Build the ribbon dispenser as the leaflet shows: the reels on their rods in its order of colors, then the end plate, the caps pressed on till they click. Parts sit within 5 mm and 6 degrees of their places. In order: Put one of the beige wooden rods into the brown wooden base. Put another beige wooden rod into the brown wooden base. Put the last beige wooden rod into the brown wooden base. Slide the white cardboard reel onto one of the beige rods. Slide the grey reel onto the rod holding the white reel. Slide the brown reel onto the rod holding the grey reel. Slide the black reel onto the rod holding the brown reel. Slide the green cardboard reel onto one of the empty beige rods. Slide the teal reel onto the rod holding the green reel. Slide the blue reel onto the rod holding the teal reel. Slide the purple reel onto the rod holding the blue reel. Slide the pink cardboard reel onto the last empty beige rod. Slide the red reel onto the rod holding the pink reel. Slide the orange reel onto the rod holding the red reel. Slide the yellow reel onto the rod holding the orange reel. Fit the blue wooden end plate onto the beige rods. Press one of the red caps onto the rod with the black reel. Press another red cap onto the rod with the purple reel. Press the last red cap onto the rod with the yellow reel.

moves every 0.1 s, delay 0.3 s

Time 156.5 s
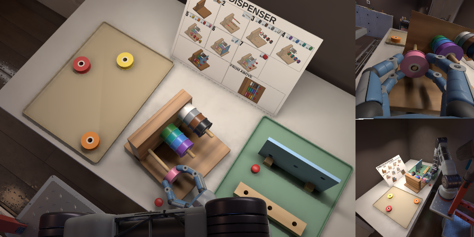C569 R501765307433512573569473567041t519471646i518528646m482528646r482472646e529664261

Rt499510498i501486497m501486497r501514497
R501500499t500503499i500495499m500495499r500505499
Rt500499500i500501500m500501500r500499500
hold
Rt500499500
Ri500501500m500501500r500499500
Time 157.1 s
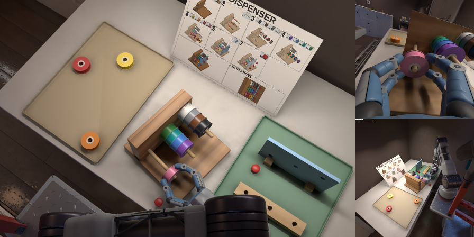C569 R500765308433512573569473567042t519471646i518529646m482528646r482472646e529664262

Rt500497500i500503500m500503500r500497500
Rt500493500i500508500m500508500r500492500
R503500498t500490500i500510500m500510500r500489500
R506499495t500493500r500492500
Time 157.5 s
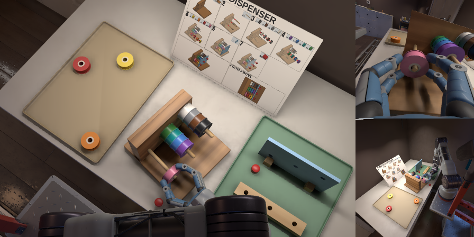C569 R500765308433512573569473567045t519469646i518530646m482530646r482470646e529664262

R510495490500499499500
R513488488500497497500
R513474489500495493500
R510462494499494490500
